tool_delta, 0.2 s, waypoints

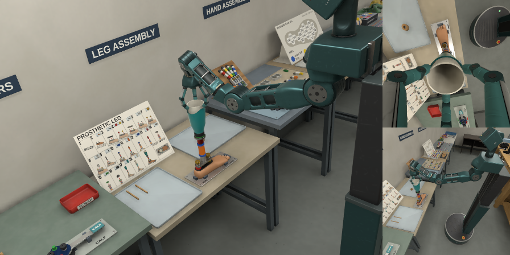R -79 717 1454, 0 100 0, 0 0 -100, 70, tips 0 -43 152, 37 21 152, -38 22 152. Base. Camera 1119, -7 50 86, 99 14 0

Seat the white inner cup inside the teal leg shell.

R500500503500500500485t500509499i489490497m511489497 B500500500
